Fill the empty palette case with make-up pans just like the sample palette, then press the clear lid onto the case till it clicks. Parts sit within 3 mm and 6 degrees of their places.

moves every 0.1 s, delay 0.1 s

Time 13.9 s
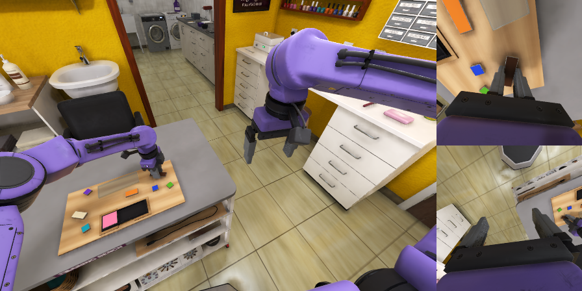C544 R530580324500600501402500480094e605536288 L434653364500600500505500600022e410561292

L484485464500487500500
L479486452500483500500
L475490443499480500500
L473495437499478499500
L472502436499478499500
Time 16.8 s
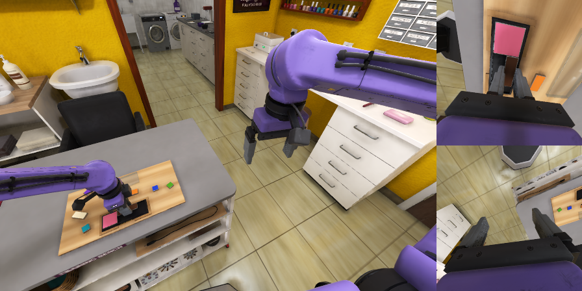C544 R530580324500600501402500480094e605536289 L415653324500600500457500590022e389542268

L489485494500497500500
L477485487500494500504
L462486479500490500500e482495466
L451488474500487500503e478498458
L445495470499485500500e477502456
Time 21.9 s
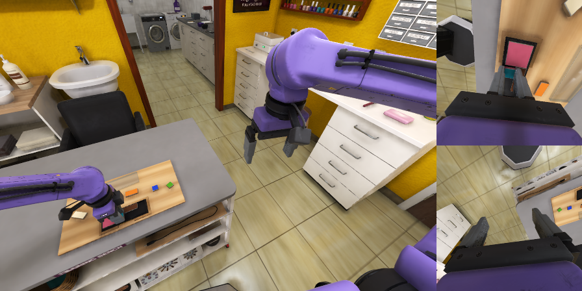C544 R530579324500600501402500480094e605536289 L412651316500600500457500590022e385540260

L499503500
hold
hold
hold
L500500499500500500510
L500500499500500500503
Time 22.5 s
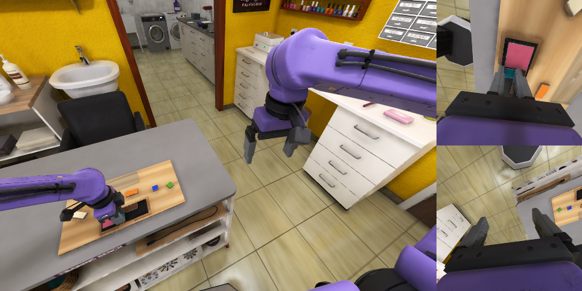C544 R530579324500600501402500480094e605536289 L412652316500600500457500590022e385540261

L500497500
L500493500
L492488501500503500500
L479486502500509500500
L460485503500516500504
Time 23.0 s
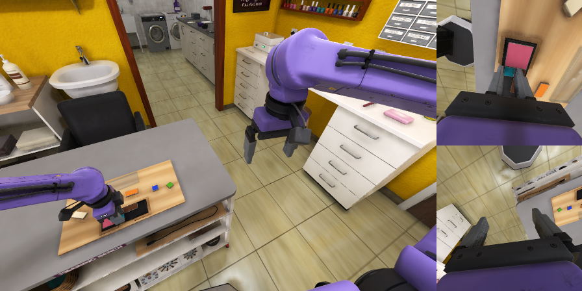C544 R530579324500600501402500480094e605536288 L412651316500600500457500590025e385540260

L443486504500523500500e473519468
L431491505499528500503e471527468
L425500505499531500500
L428508505499529500500
L436513504500526501500
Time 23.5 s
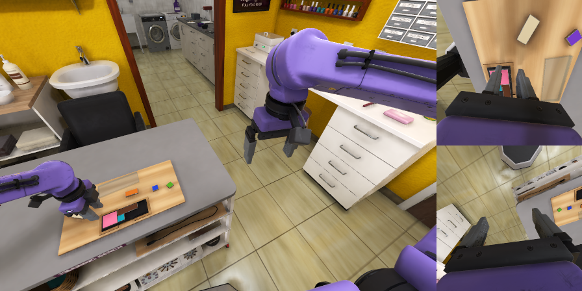C544 R530579324500600501402500480094e606536289 L391646319500600500487500599033e375547249

L453512503500519501500
L472508501
hold
hold
hold
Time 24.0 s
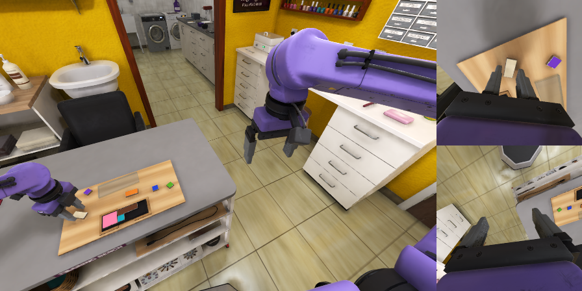C544 R530579324500600501402500480094e606536289 L373650319500600499512501599033e372555246

hold
L500506501
L500511501
L500513501
L500511500
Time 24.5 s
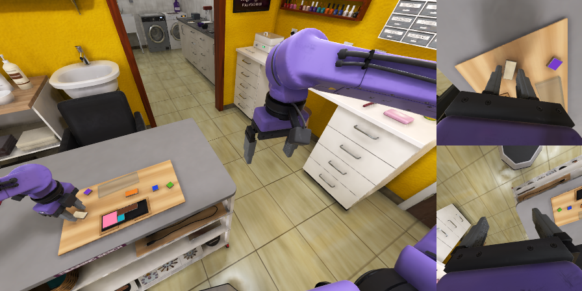C544 R530579324500600501402500480094e605536289 L372652320500600499512501599033e372555247

hold
hold
hold
L501500500501501500485
hold
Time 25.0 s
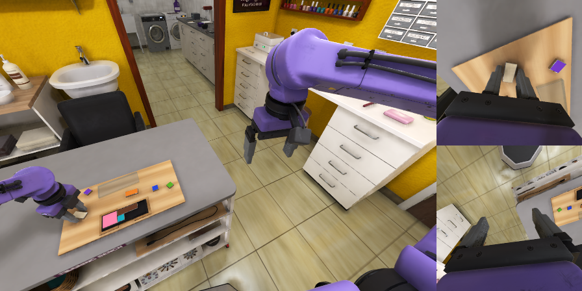C544 R530579324500600501402500480094e605536289 L372654320500600499512501599032e372556248

L500500500
L500500500500500500500
L500500500500500500493
L500500500500500500504
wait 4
L500491500
L502484500500499500500
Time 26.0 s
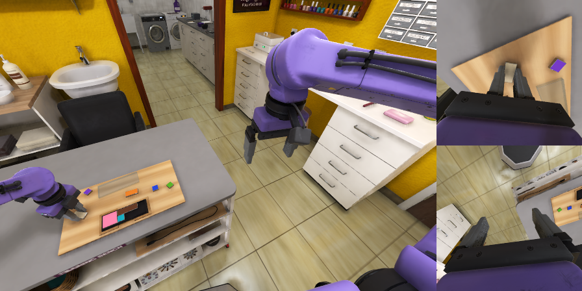C544 R530579324500600501402500480094e605536289 L372654320500600500513500599023e372556248

L512481500500496500500e501492495
L526483500500491500500e504489500
L544485501499485500500e509482507
L558486501499480500500e515476515
L569490501499477500500e520472522
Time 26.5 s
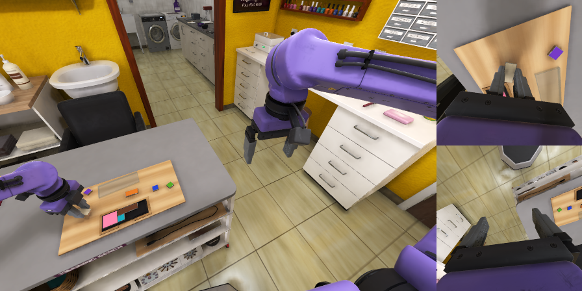C544 R530579324500600501402500480094e606536289 L381648320499600500502500600023e373552247

L575495501500475499500
L575502501500475499500
L572508500500475499500
L562511500500479499500
L551512500500483499500e527490529
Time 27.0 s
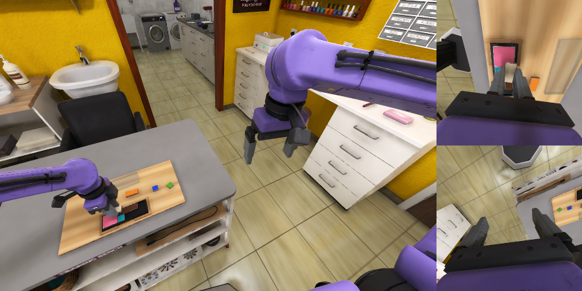C544 R530580324500600501402500480094e605536289 L410647321499600500468500595023e383541258

L533508500500489499500
hold
hold
hold
hold
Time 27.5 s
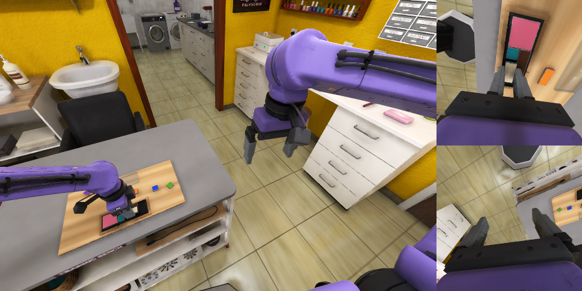C544 R530580324500600501402500480094e605536289 L421650320500600500456500590023e391538266

hold
L500503500
L500506500
L500508500
L499507500
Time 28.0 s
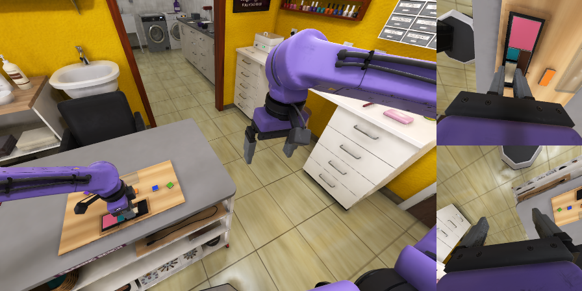C544 R530580324500600501402500480094e605536289 L421651320500600499456501590023e391539267

L499505500
L499503499
L499502499
hold
hold
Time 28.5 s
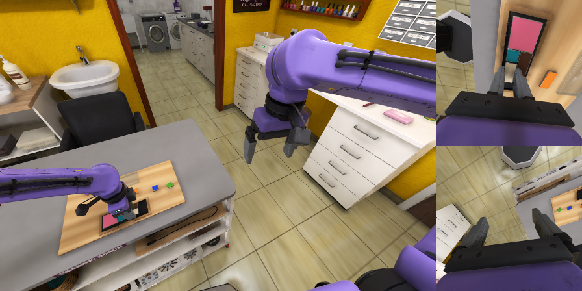C544 R530580324500600501402500480094e605536289 L420653320500600500457500590023e391540268

hold
L500500500500500500510
L500500500500500500503
L500499500
L500495500
L498490501
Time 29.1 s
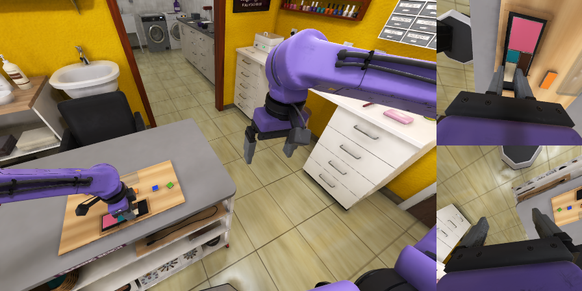C544 R530580324500600501402500480094e605536289 L420653320500600500456500590026e391540268

L490488504500496500500
L478488509500491500500
L463489516500485500500
L451489521500480500504e489507491
L440490526500476500500e488510494
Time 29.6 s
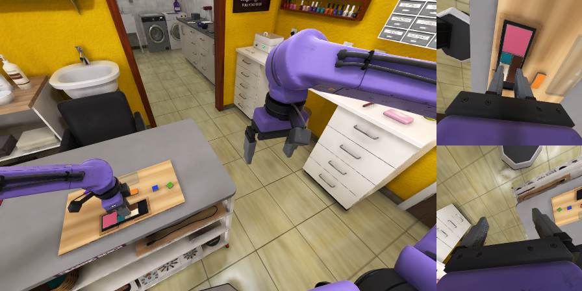C544 R530580324500600501402500480094e605536289 L415649323500600500450500586026e389539265

L433492528500473501500e489514498
L429497530500471501500
L429502530500471501503
L431507529501472501500
L436510527501474501500
